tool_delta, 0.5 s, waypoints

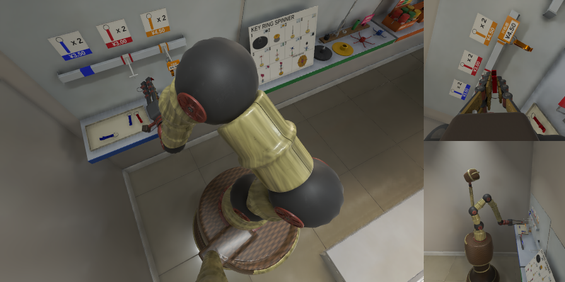R -248 571 536, -43 0 90, 43 88 20, 11. Base. Camera 825, 0 89 45, 100 0 0

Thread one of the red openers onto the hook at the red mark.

R509491520500500529489
